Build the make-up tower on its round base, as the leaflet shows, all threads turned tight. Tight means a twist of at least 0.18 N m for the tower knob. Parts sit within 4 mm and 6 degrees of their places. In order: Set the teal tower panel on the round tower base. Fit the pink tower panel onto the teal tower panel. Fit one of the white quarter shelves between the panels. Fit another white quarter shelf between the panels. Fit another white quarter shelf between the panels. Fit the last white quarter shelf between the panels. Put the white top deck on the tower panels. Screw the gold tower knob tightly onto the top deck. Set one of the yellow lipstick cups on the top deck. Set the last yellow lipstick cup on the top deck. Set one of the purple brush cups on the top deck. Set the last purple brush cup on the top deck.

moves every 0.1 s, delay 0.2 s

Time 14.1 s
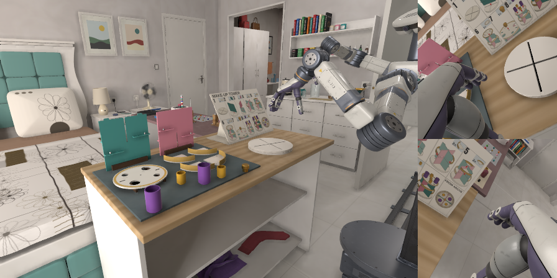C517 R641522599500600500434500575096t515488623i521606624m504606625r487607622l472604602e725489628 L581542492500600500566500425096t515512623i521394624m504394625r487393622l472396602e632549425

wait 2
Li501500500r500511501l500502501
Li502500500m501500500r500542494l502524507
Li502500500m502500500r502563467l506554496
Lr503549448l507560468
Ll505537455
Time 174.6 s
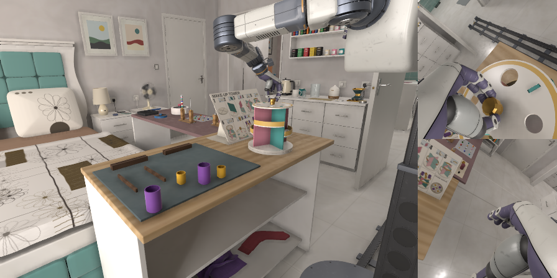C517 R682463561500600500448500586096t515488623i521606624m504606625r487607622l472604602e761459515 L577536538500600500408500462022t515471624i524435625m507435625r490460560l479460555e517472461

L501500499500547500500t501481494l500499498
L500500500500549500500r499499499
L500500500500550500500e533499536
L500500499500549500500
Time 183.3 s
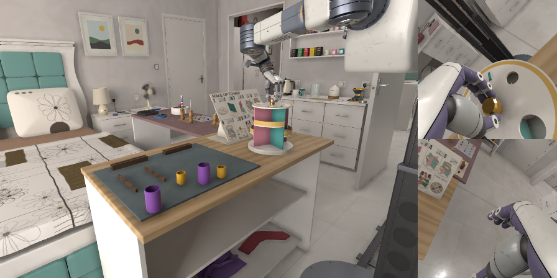C517 R682463562500600500448500586096t515488623i521606624m504606625r487607622l472604602e761459516 L577536538500600500459500591022t516471624i523434625m506435625r490458556l478458551e544473488

L499500499
hold
hold
Lt500486496i499507498m500506498r500499500
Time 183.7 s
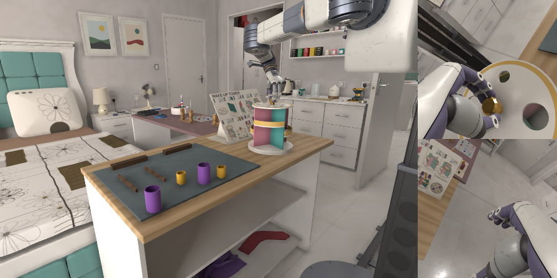C517 R682463561500600500448500586096t515488623i521606624m504606625r487607622l472604602e761459516 L577536538501600500477500597022t516472624i523434625m506435625r490458556l478458551e547472490

L500500500500499501500t500495499i500502499m500502499r500499500
Lt500501500i500499500m500499500r500501500e501497501
L500500500500495500500t500503500i500497500m500497500r500501500
L499500500500480500500t500505500i500495500m500495500
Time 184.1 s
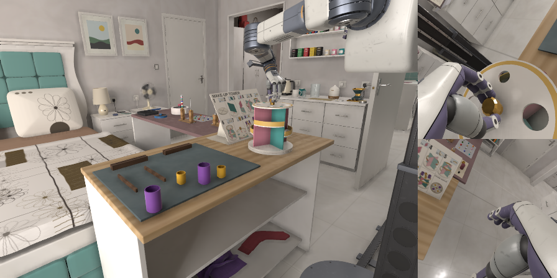C517 R683463561500600500448500586096t515488623i521606624m504606625r487607622l472604602e761459516 L577536538500600500477500597023t515472624i523434625m506435625r490457556l478458551e547472490

L499500500500463500500t500506500i500494500m500493500r500501504l500502504e478504484
L499500499500453500500t500504500i500496500m500496500l500501503
L499500499500451499500i500499500r500501507l501502506
L500500499501451499500l501500503e464505468
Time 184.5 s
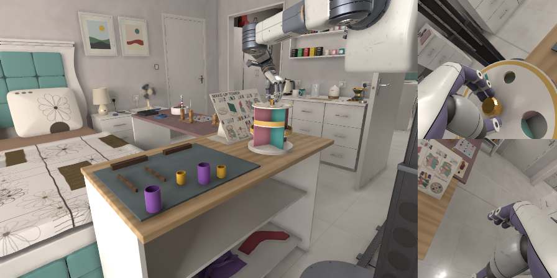C517 R683463561500600500448500586096t515488623i521606624m504606625r487607622l472604602e761459516 L577536538499600500453500588033t515477624i524429625m506429625r490458557l478459552e543473488

L500499500501451500500r500500504l500500503
L501499500500450500500l500500502
L501500500500450499500t500494500i500505500m500506500r500500502l500501503e469497464
L500500500501450499500t500488500i500511500m500512500l501501502
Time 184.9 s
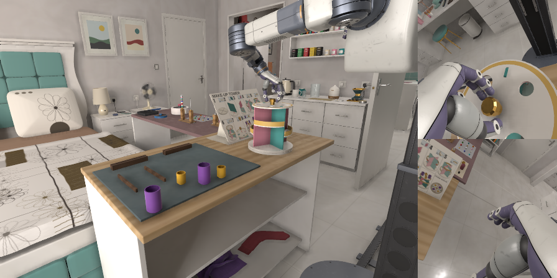C517 R682463561500600500448500586096t515488623i521606624m504606625r487607622l472604602e761459516 L577536537499600500408499539036t515479624i524428625m506427625r490459564l478460557e529475476

L500499500501454500500t500494500i500506500m500505500
L501499499501470499500t500495499i500501500m500501499r500500499l500500499
Lt502489496i499503498m500504497r500500497l500500498
Lt503481494i499507497m499508496l501500497
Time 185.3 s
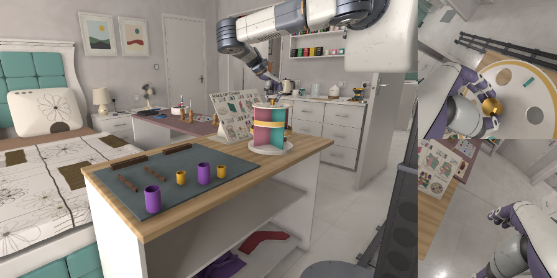C517 R682463561500600500448500586096t515488623i521606624m504606625r487607622l472604602e761459516 L577536538499600499404499472024t514473625i524434626m506434626r490460566l479461560e518473463

L500500501500500500500r500500497
Lt503482495i499508498m500509497r500500497l501499497
L501499500r500500497
Lr500500497l500500498
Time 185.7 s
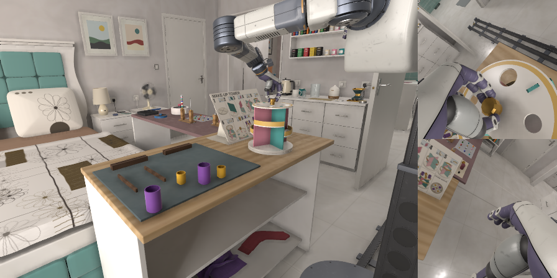C517 R682463561500600500448500586096t515488623i521606624m504606625r487607622l472604602e761459516 L577536537500600500407500462022t515471624i524434624m506434624r490460563l479461557e517472460

Lr500500497l500500498
L500500500500502500500
L500500500500512500500
L500500500500528500500r499499498l500499498
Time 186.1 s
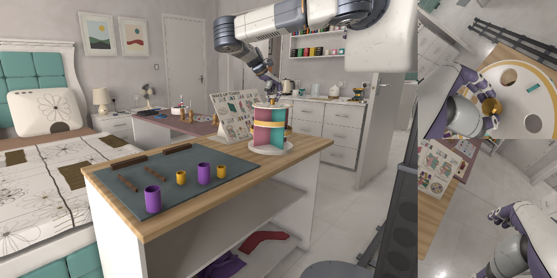C517 R682463561500600500448500586096t515488623i521606624m504606625r487607622l472604602e761459516 L577536537500600500407500462022t515471624i524435625m506434624r490460559l479460554e517472460

L501500500500542500500e521505530
L501500500500548500500
L501500500500550500500r500498499l500499499
L501500500500551500500
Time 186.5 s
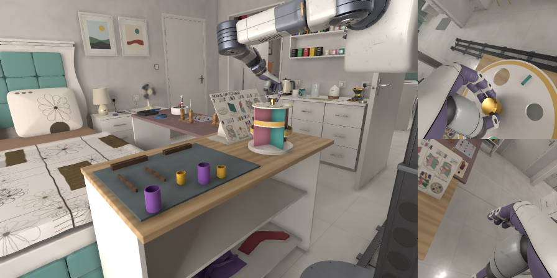C517 R682463561500600500448500586096t515488623i521606624m504606625r487607622l472604602e761459516 L577536537500600500400500495022t516471624i524434625m506434624r490459557l479459552e521475466

L501500500500550501500e536496536
L500500499500550501500
L500500499500551501500t500482495i498509498e535492530
L500500499500550501500
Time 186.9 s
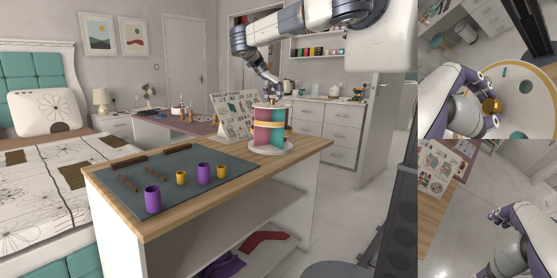C517 R682463561500600500448500586096t515488623i521606624m504606625r487607622l472604602e761459516 L577536538500600500420500559022t517471624i524434625m506435624r490457556l478458551e534475481

L500500500500540501500
L500500499499521501500
hold
Lt499482494m500507498
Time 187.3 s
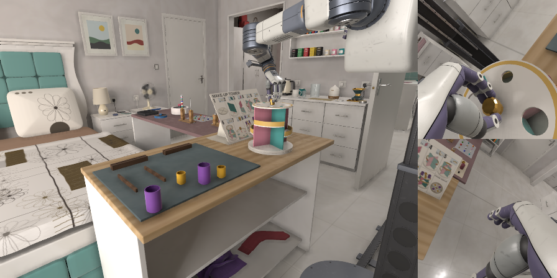C517 R683463561500600500448500586096t515488623i521606624m504606625r487607622l472604602e761459516 L577536538500600500472500596022t517471624i523434625m506435624r490457556l478458551e546472490

hold
Lt499486496i499506498m500505498
Lt500495499i500502499m500502499
Lt501501500i500499500m500499500
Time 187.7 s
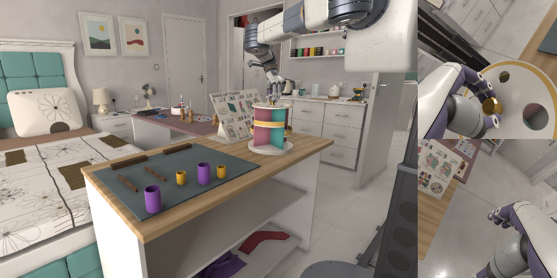C517 R682463561500600500448500586096t515488623i521606624m504606625r487607622l472604602e761459516 L577536538500600499478500598022t516472624i523435625m506435625r490457556l478458551e547472491

L499500500501499500500t501503500i500497500m500497500
L499500500501495500500t500504500i500495500m500495500
L499500500500480500500t499506500i500494500m500493500r500500503l500501503e489500492
L500501500500463500500t499504500i500496500m500496500r500501504
L499500500500453500500t499502500r500502507l501502506
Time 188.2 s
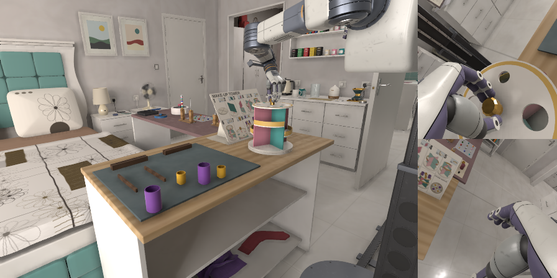C517 R683463561500600500448500586096t515488623i521606624m504606625r487607622l472604602e761459516 L577536538500600500476500597029t517475624i524431625m506432625r490457556l478458551e546472490

L499500500500451499500l500501503e466505472
L499499500500450499500r500499503l500500502
L500500499500451500500r500500502l500500502
L501500499501451500500r500500502e465501462
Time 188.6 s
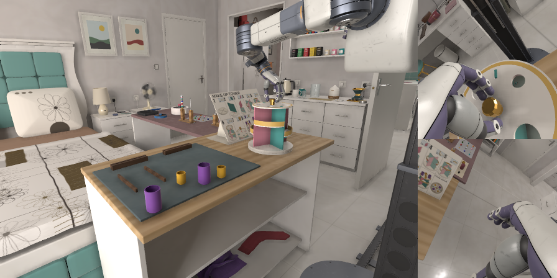C517 R682463561500600500448500586096t515488623i521606624m504606625r487607622l472604602e761459516 L577536538499600500427500568037t516479624i524427625m506427625r490459563l478461556e537474483

L501500500501451500500t500494500i500505500m500505500r500501502l501501503
L500499500501451500500t500488500i500511500m500511500
L500500500501454499500i500511500m500511500e476492467
L500499500501469499500t500497499i499500500m500500499
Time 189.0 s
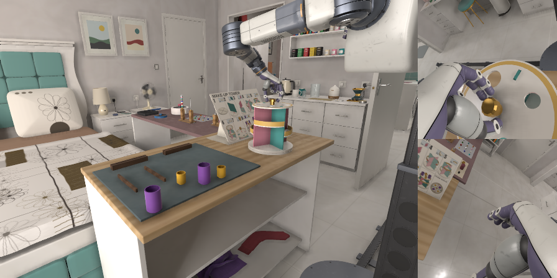C517 R682463561500600500448500586096t515488623i521606624m504606625r487607622l472604602e761459516 L577536537499600500400499507034t515478624i524428625m506429625r490459565l478461558e523475469

Lt502489496i499501498m500502497r500500498l500499498
Lt503482494i499505497m499506496r500500497l501500497
Li499507498m499508497r500500497l501500497
L501499500t503483495i499509498m500509497r500500497l501500497
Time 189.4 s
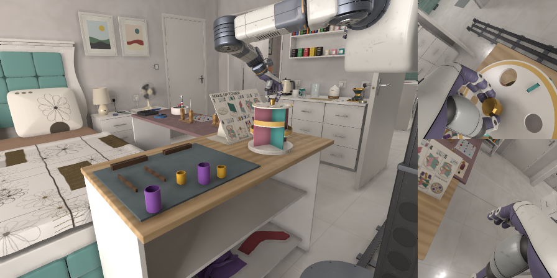C517 R682463561500600500448500586096t515488623i521606624m504606625r487607622l472604602e761459516 L577536537500600500407500463024t514472624i523433625m507433625r490459565l479461559e517472461

Lr500500497
Lt503482495m500508498r500500497l500500498
L501499500500502500500r500500497l500500498
L501500500500512500500
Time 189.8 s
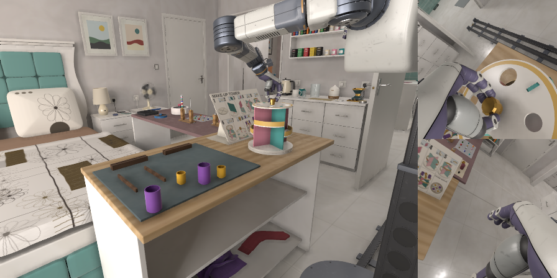C517 R682463561500600500448500586096t515488623i521606624m504606625r487607622l472604602e761459516 L577536537500600500407500463022t515471624i524434625m506434624r490460561l479461555e517472461

L501500500500528500500r500499497l500499498
L501500500500542500500e521505530
L501500500500548500500
L501500500500550500500t501482494r499499499l500499499
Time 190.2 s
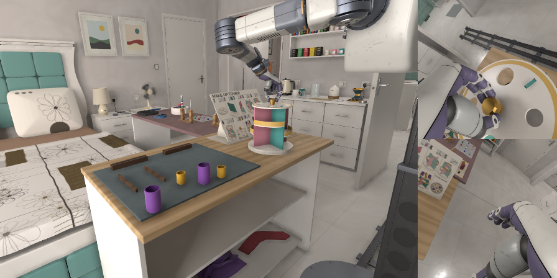C517 R682463561500600500448500586096t515488623i521606624m504606625r487607622l472604602e761459516 L577536537500600500402500480022t516471624i524434625m506434625r490459558l479461553e519474463

L501500500499550500500
L500500499499551501500e537495537
L500500499500551501500r500499499l500499499
L500500499500550501500
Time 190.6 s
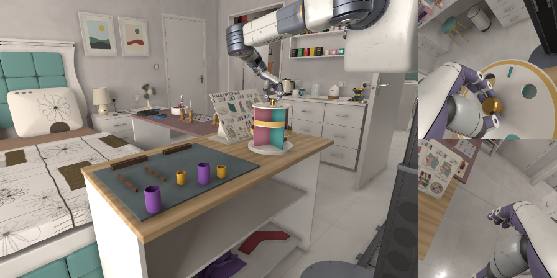C517 R682463561500600500448500586096t515488623i521606624m504606625r487607622l472604602e761459516 L577536538501600500411500545022t516471624i524434625m506435625r490458557l478459551e531475477

L500500499500549501500e531493524
L500500499499540501500
L500500499499522501500
hold
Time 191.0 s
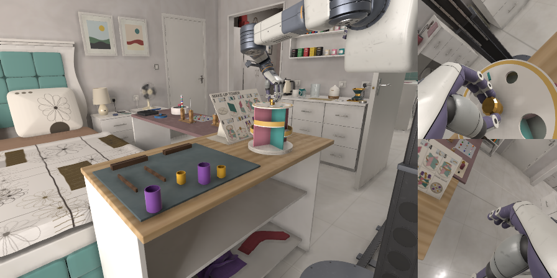C517 R683463562500600500448500586096t515488623i521606624m504606625r487607622l472604602e761459516 L577536538501600500460500592022t516471624i524434625m506435625r490457556l478458550e544473488

hold
Lt500486496i499506498m500505498
Lt500495499i500502500m500502500
L499500499501498500500t500501500i500499500m500499500
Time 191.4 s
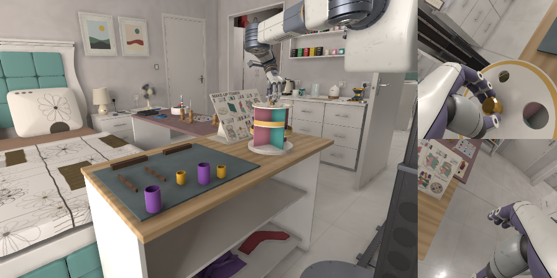C517 R682463561500600500448500586096t515488623i521606624m504606625r487607622l472604602e761459516 L577536538500600499479501598022t516471624i524434625m506435625r490457556l478458550e547472491

L499500500501495500500t500503500i500497500m500497500
L499500500500480500500t500504500i500495500m500495500
L499500500500463501500t500506500i500494500m500494500r500500503l500502504e480504486
L498500499500452500500t499504500i500497500r500501504l500501503
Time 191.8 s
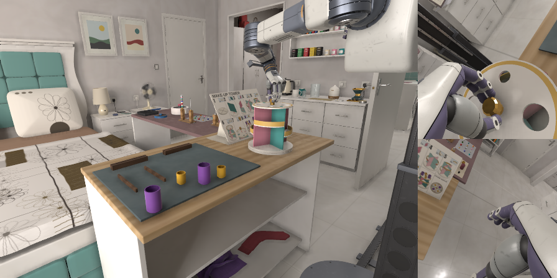C517 R683463561500600500448500586096t515488623i521606624m504606625r487607622l472604602e761459516 L577536538500600500474500597027t516474624i524432625m506433625r490457556l478458550e547472490

L499500499500450500500r500502507l501502505e466504474
L499500499500450500500r500501504l501501503
L500500500501451500500r500500504
L500500500501451499500r500500502l500500502e466502464
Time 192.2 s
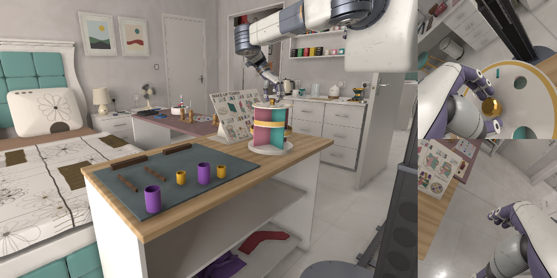C517 R682463561500600500448500586096t515488623i521606624m504606625r487607622l472604602e761459515 L577536537499600500421500562036t515479624i524428625m506427625r490459562l478460555e537474483

L501500500501451499500r500500502
L500499500500451500500r500500502l500500502
L500500500501453500500e476491468
L500499500501469499500r500501501l501500502
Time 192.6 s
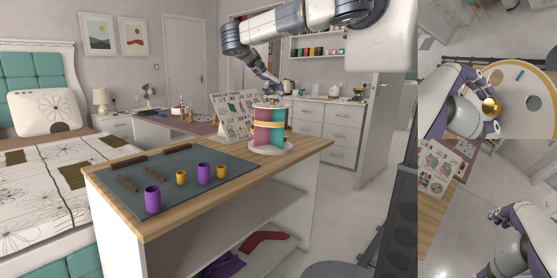C517 R682463561500600500448500586096t515488623i521606624m504606625r487607622l472604602e761459515 L577536538499600500400499499036t515479624i524428625m506427625r490459564l478461558e523475469

hold
hold
L501501500500500500500
L500500500
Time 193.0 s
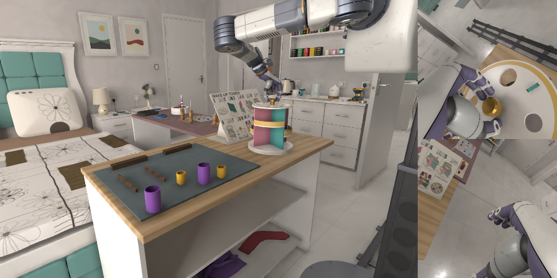C517 R682463561500600500448500586096t515488623i521606624m504606625r487607622l472604602e761459516 L577536537500600500407500464036t515479624i524428625m506427625r490460566l479461560e517472461

hold
Lt500495500i500504500m500504500
hold
L501501500t500495500i500504500m500504500
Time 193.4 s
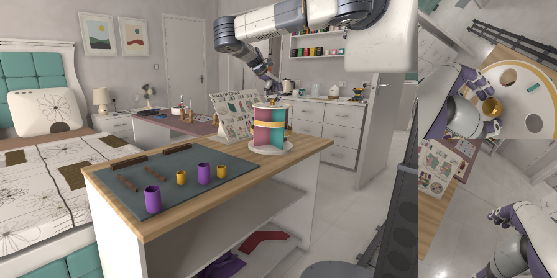C517 R682463561500600500448500586096t515488623i521606624m504606625r487607622l472604602e761459516 L577536537500600500407500464036t515479624i524428625m506428625r490460566l479461560e517472461

Lt500496500i500504500m500504500
Lt500496500m500504500
Lt500501500i500504500m500504500
Lt500499499i500499500m501500500
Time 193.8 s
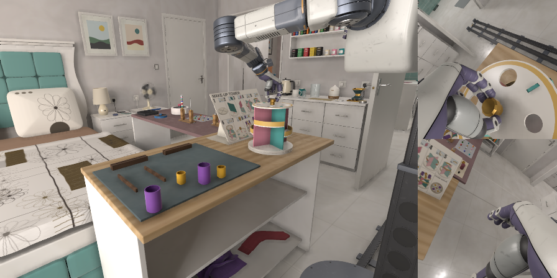C517 R682463561500600500448500586096t515488623i521606624m504606625r487607622l472604602e761459516 L577536537500600500407500464026t515474625i524433625m506433625r490460566l479461560e517472461

L500500500t501484496i499506499m500506498r500500499l500500499
Lt503469489i498512496m499512495r500500497l500500497
Lt505460482i497518493m499518491
Li497518493r500500497l501500497
Li497519493m499519491r500500497
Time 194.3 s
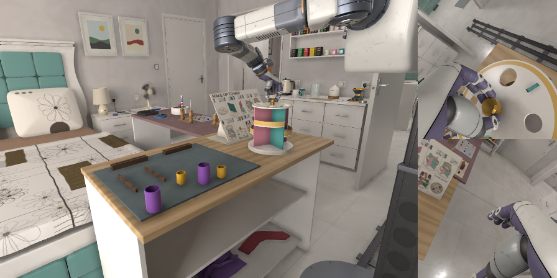C517 R682463561500600500448500586096t515488623i521606624m504606625r487607622l472604602e761459516 L577536537500600500407500464021t515471624i524435625m506435625r490460564l479461558e517472461

Lr500500497l501499498
Lr500500497l500500498
L501500500500508500500m501518492l500500498
L501500500500524500500r500499497l500500498
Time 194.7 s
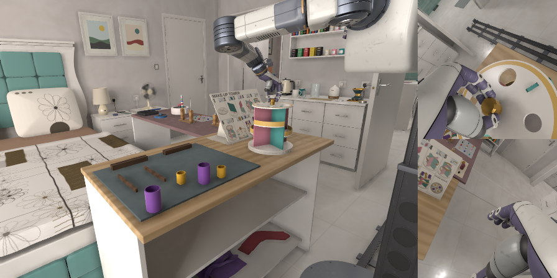C517 R682463561500600500448500586096t515488623i521606624m504606625r487607622l472604602e761459516 L577536537500600500407500464020t515471624i523435625m504436625r490460560l479460555e517472461

L501500501500537500500e518506525
L501501501500541500500
L501501500500542500500t502463483r499499499l500499499
L501501499500542500500
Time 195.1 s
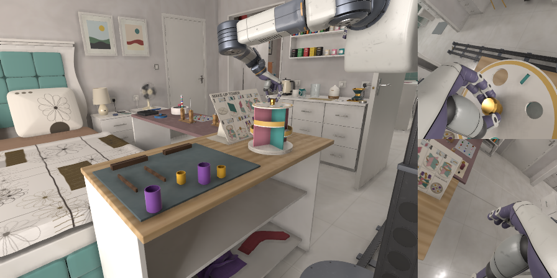C517 R682463561500600500448500586096t515488623i521606624m504606625r487607622l472604602e761459516 L577536537500600500400500498020t517471624i523435625m505436625r490459558l479460553e521474466

L501501499500534500500e523499526
L501501500499518500500r500499499l500499499
hold
L501501499500501501500
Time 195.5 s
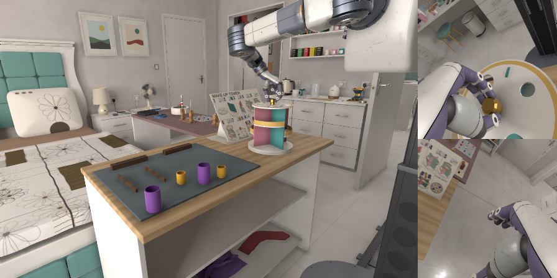C517 R682463561500600500448500586096t515488623i521606624m504606625r487607622l472604602e761459516 L577537538500600500411500546020t517471624i523435625m505436625r490459557l478459552e530475477

hold
hold
L501501500500521500500
L500501499500539500500t500462483r500499500
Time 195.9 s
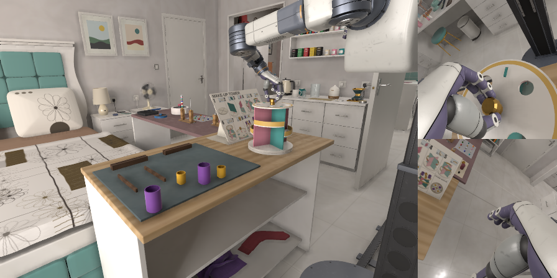C517 R682463561500600500448500586096t515488623i521606624m504606625r487607622l472604602e761459516 L577537538500600500412500548020t517471624i523435625m505436625r490458556l478458551e531475478

L501501500499533500500e524497520
L501501500499514500500
hold
L500501499
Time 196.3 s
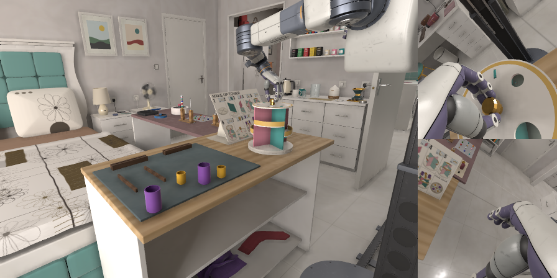C517 R683463562500600500448500586096t515488623i521606624m504606625r487607622l472604602e761459516 L577536538500600500436500577020t516471624i523435625m505436625r490457556l478458551e538474484

hold
hold
L501501500500521501500
L501501500500539501500e524492517
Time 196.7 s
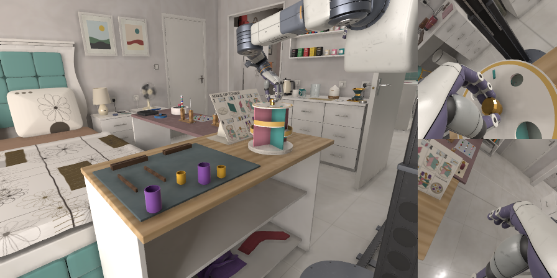C517 R682463561500600500448500586096t515488623i521606624m504606625r487607622l472604602e761459516 L577537538500600500437500577020t516471624i523435625m505436625r490457556l478458551e539474485

L501501500499534501500
L501501500499515500500
hold
L500501499
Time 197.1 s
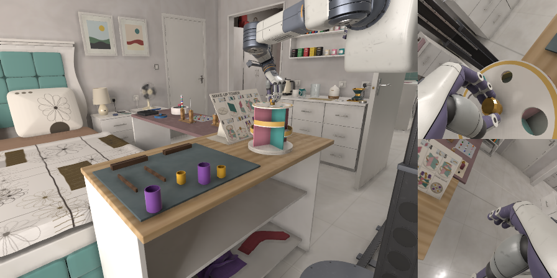C517 R683463561500600500448500586096t515488623i521606624m504606625r487607622l472604602e761459516 L577537538500600500469500595020t516471624i523435625m505436625r490457556l478458551e545472490

hold
hold
L501501499500521501500
L500501499500539500500
